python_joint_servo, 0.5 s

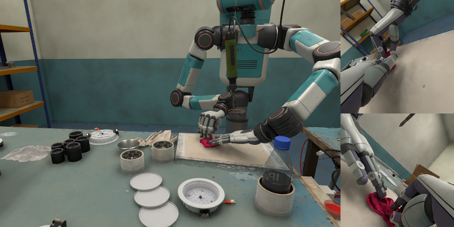R joints -9 24 -40 128 -59 -84 75, 383 -179 804, 47 -29 -83, 70 -45 55, 0, tips 16 43 123, 21 54 121, 5 50 123, -13 48 120, -28 50 106. L joints 82 9 -119 59 -26 57 74, 468 -82 769, -12 -18 -98, 55 81 -21, 22, tips 56 -104 74, 27 -141 91, 5 -141 106, -18 -140 95, -40 -120 81. Torso joints 390. Camera 1183 -224 1148, -95 -12 -30, -13 99 -1
right.servo_j([-0.155, 0.411, -0.701, 2.231, -1.033, -1.470, 1.302])
right.gripper.move(0.000)
right.move_thumb(0.016, 0.043, 0.123)
right.move_index(0.021, 0.054, 0.121)
right.move_middle(0.005, 0.050, 0.123)
right.move_ring(-0.013, 0.048, 0.120)
right.move_little(-0.028, 0.050, 0.106)
left.servo_j([1.428, 0.153, -2.071, 1.036, -0.447, 0.997, 1.288])
left.gripper.move(0.022)
left.move_thumb(0.056, -0.104, 0.074)
left.move_index(0.027, -0.141, 0.091)
left.move_middle(0.005, -0.141, 0.106)
left.move_ring(-0.018, -0.140, 0.095)
left.move_little(-0.040, -0.120, 0.081)
torso.move(0.390)

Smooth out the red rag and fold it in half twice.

right.servo_j([-0.155, 0.411, -0.700, 2.227, -1.028, -1.470, 1.302])
right.move_thumb(0.018, 0.064, 0.112)
right.move_index(0.020, 0.043, 0.117)
right.move_middle(0.005, 0.042, 0.120)
right.move_ring(-0.013, 0.047, 0.120)
right.move_little(-0.028, 0.049, 0.107)
left.servo_j([1.391, -0.014, -2.051, 0.805, -0.455, 1.157, 1.236])
left.gripper.move(0.026)
left.move_middle(0.005, -0.150, 0.098)
left.move_ring(-0.018, -0.142, 0.093)
left.move_little(-0.040, -0.120, 0.082)
